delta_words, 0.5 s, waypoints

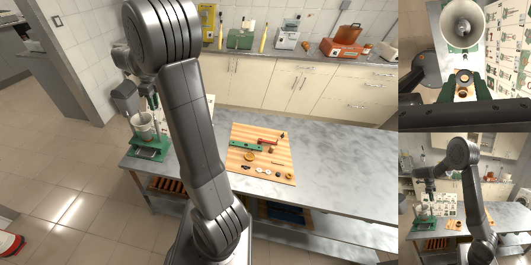R -202 432 607, 1 100 0, 23 0 97, 31. Base. Head 13 45. Camera 762, 0 71 71, 100 0 0

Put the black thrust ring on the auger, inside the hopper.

R left 89 up 10 away 23 tipaway 0 close 2 B500500500
